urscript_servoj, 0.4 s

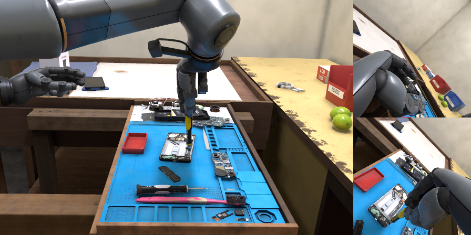R joints 74 38 -48 45 103 -74 -59, 740 -167 127, 6 7 -100, 29 95 8, 4, tips 17 35 122, 24 55 125, 6 56 124, -14 43 56. L joints 122 13 -128 115 -143 99 60, 540 25 150, 89 -45 -6, -46 -89 -5, 42, tips 17 -17 124, 26 -76 124, 6 -75 124, -13 -41 66. Torso joints 496. Camera 451 -746 353, 39 85 -36, 91 -40 3
servoj([1.2994, 0.6593, -0.8298, 0.7854, 1.8048, -1.2852, -1.0268]) # right
rq_move(246) # right
set_thumb([0.017, 0.035, 0.122]) # right
set_index([0.024, 0.055, 0.125]) # right
set_middle([0.006, 0.056, 0.124]) # right
set_ring([-0.014, 0.043, 0.056]) # right
servoj([2.1323, 0.2274, -2.2292, 2.0072, -2.4962, 1.7348, 1.0557]) # left
rq_move(144) # left
set_thumb([0.017, -0.017, 0.124]) # left
set_index([0.026, -0.076, 0.124]) # left
set_middle([0.006, -0.075, 0.124]) # left
set_ring([-0.013, -0.041, 0.066]) # left
set_torso([0.496])

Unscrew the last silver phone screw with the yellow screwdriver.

servoj([1.3018, 0.6621, -0.8302, 0.7916, 1.8017, -1.2864, -1.0171]) # right
rq_move(255) # right
set_thumb([0.017, 0.045, 0.120]) # right
set_index([0.024, 0.050, 0.123]) # right
set_middle([0.006, 0.051, 0.122]) # right
set_ring([-0.013, 0.043, 0.056]) # right
set_thumb([0.017, -0.017, 0.123]) # left
set_index([0.027, -0.076, 0.124]) # left
set_middle([0.006, -0.076, 0.124]) # left
